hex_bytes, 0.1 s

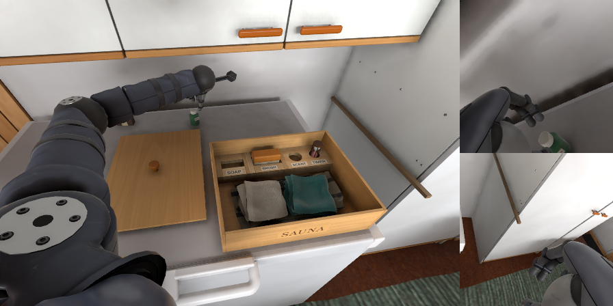R 468 311 48, 0 100 0, 60 0 80, 32, tips 15 23 124, 24 70 125, 6 71 125, -10 40 66, -21 39 60. L -124 434 709, -10 97 23, 39 25 -89, 37, tips 15 -21 125, 24 -72 126, 7 -73 126, -10 -40 66, -21 -39 59. Base. Head 37 45. Camera 545, 0 71 71, 100 0 0

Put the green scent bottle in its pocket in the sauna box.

800800800800800800A8C8008008008008008008008008008008008008008008007C37B881F8008008009F8800800800800800800800800800800800800800800800800800800800800
